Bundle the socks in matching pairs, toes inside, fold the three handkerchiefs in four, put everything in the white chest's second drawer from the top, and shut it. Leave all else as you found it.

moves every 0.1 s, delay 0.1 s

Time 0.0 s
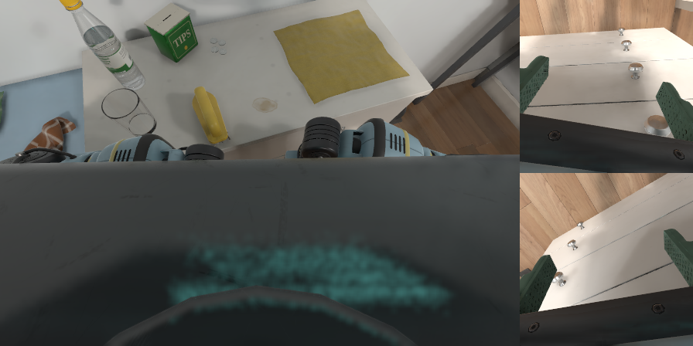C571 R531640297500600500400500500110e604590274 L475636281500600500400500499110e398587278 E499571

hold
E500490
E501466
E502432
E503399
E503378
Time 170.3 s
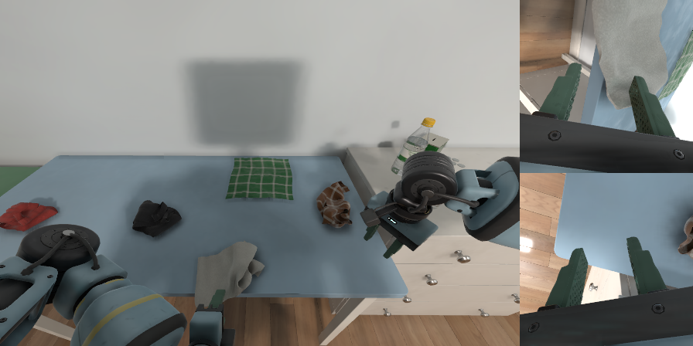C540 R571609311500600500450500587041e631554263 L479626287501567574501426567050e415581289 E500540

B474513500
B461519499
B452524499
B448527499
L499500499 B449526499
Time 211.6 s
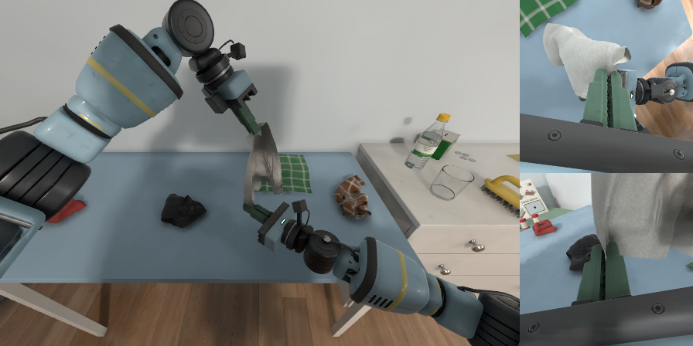C540 R492602338421500562562500579002e602599267 L498554353549587509563472428002e424543299 E500540

hold
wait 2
R503499499499498496500 L498499500497494499500e496497499
R508499499498497492500 L496498499493487498500
R511498500497496491500 L495497499491485498500
R510500499497496491500 L496500499491485499500
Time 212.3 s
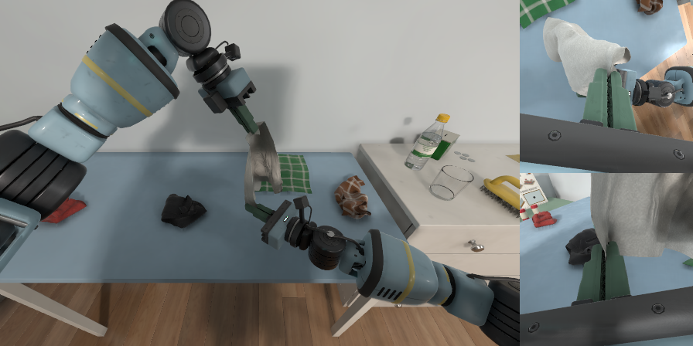C540 R494602338420507559559498581002e605593271 L497553353549587509571466438002e422542299 E500540

R511498500497496490500 L495499499492485499500
R512498500497496490500 L494499499492485499500
R512498500497496490500 L493499499491484499500
R512498499498496491500 L493499499491484498500
R513497500498496491500 L492500499492485498500
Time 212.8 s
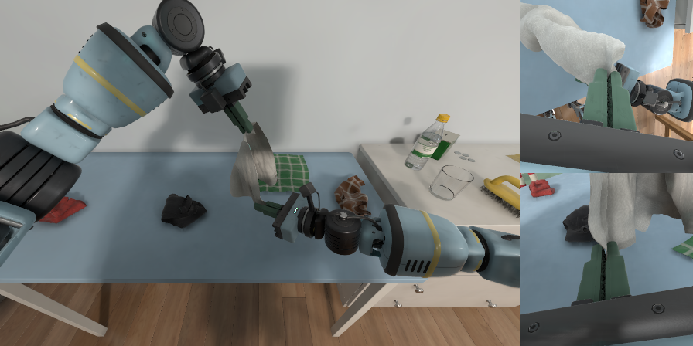C540 R500601338418523553553493585002e612571279 L494553352548587509584457467002e420543299 E500540

R513496500497496490500 L492501498492485499500
R514495500497496490500 L492501498491484499500
R515495500497496490500 L491502499491485499500
R515495501497496491500 L491503498492485498500e490501498
R514493501497496491500 L491503497492485498500
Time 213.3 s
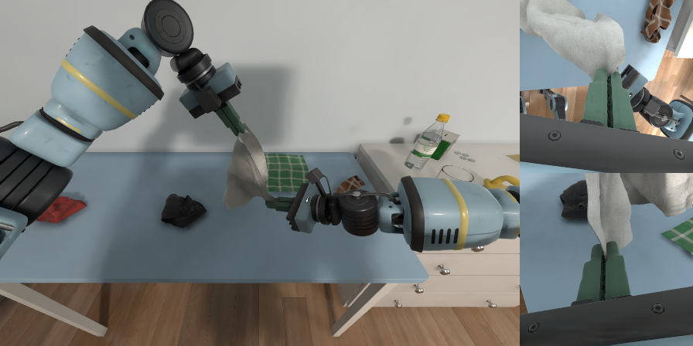C540 R507598338420540546545489589002e615548282 L489554351548587509588452499002e417544298 E500540

R514493501498496490500 L490504497492485499500
R514492502498497490500 L491505497491485499500
R514491502497497490500 L491506497491484499500
R514490502497496490500 L492507497492484498500
R514489503497496491500 L492508497492485498500
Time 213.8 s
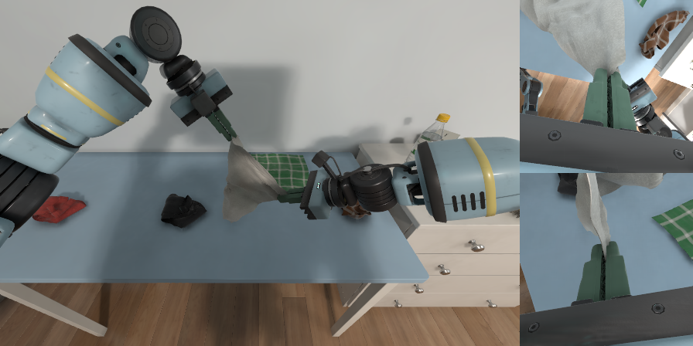C540 R515594338426555538537486592002e611524282 L484556350548587509582452532002e412546297 E500540

R513489503497496491500 L492508497491485499500
R512489502498496491500 L494508496492486499500
R510488502498496491500e484472494 L495508496492486499500
R509488502497497491500e489480494 L495508496492485498500
R510488503497497491500e493485494 L496509496492485498500
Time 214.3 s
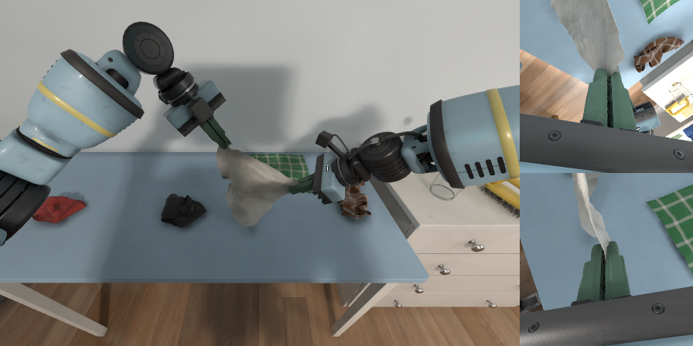C540 R521587340433568530528485595002e602506279 L481560348548587509568457560002e407549295 E500540

R510489503498496491500e493487495 L497510496492485499500
R508488502498496490500e491487496 L498508496491485499500
R507488502497496490500e491489497 L498508496491485499500
R506488502497496491500e491491498 L498509497491485499500e494502497
R505488502497496491500e492493499 L499508497492485499500
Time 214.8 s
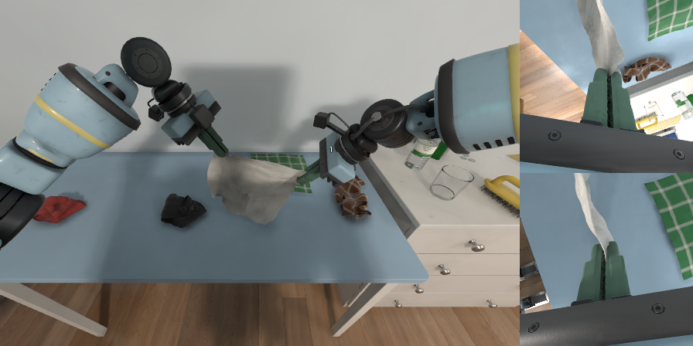C540 R526581341444580522519486597002e598498276 L479565346547588509546467582002e404552293 E500540

R505489502498496491500e492495500 L501507496492484498500
R505490502498497491500e493497501 L501507496492484498500
R504490502497497491500e493498502 L501507497491485498500
R503490502497496491500e492499504 L502505497491485499500
R503491502497496491500e493501505 L502506497491485499500
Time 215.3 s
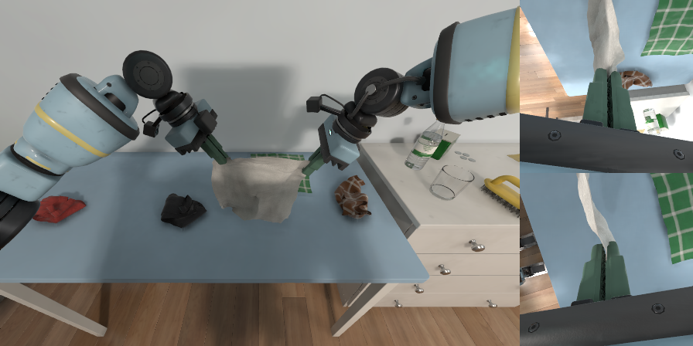C540 R528575342457589515511489599002e594496276 L480569344547588509520480596002e402554292 E500540

R503492501497496491500e493502505 L503506497492485499500
R503492501498496491500e493503505 L503505498492485498500
R501495501499497494500e495502504 L502503498495489499500
Re498501502 L500501499
R500499500
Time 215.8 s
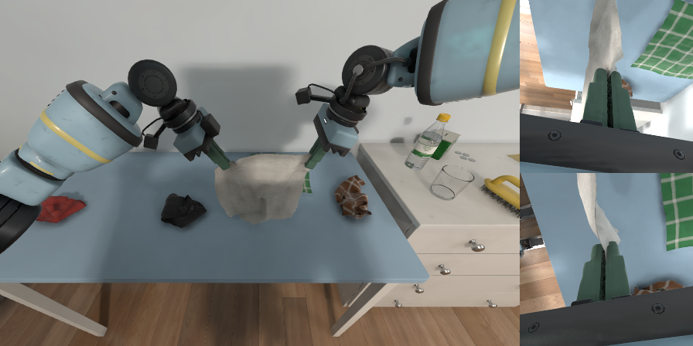C540 R530571343469595509503491600002e591497278 L481571343547588509496492600002e402555292 E500540

L500501500499500500500
hold
hold
hold
hold
